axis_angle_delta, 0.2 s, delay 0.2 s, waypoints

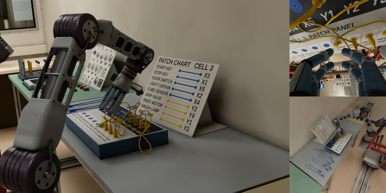R 678 361 125, -60 12 -79, -25 -97 4, 18, tips 18 -17 147, 18 17 146, -18 17 147, -18 -17 146. Base. Camera 203 -1000 510, 42 88 -23, 90 -44 -6

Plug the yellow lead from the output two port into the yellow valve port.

position: -0.2 0.1 -0.7; rotation: 0.35 0.90 -0.26 0.2; gripper: 1.8; thumb: 0.0 0.1 0.0; index: 0.0 0.0 0.0; middle: 0.0 0.0 0.0; ring: 0.0 0.0 0.0
base: 0.0 0.0 0.0
